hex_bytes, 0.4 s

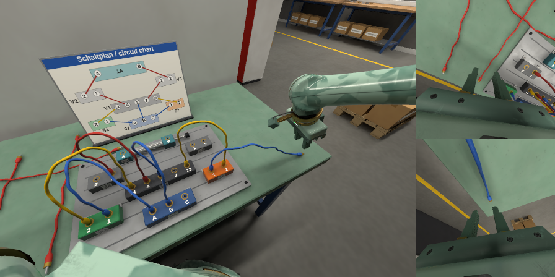R 316 375 335, 39 92 9, -22 0 97, 32. L -490 319 117, 1 100 1, 73 -1 69, 34. Base. Head 12 47. Camera 497, 0 74 68, 100 0 0

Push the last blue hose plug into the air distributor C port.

721888B5279B68273DB5E800800800800800800B1F800800800800800
